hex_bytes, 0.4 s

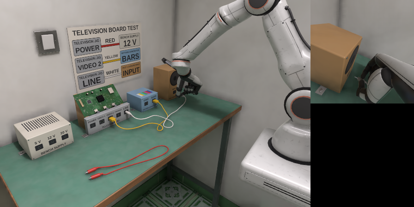R 154 477 1154, -19 96 20, 73 0 69, 0, tips 25 52 155, 26 78 157, 9 62 96, -14 59 85, -30 57 77. Base. Camera 508, 0 41 91, 100 0 0

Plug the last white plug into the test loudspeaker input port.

88F8078148397E7775FFF80C8257F480C7DC7F48027FE7C880280F7CD7FC80B7E0800800800
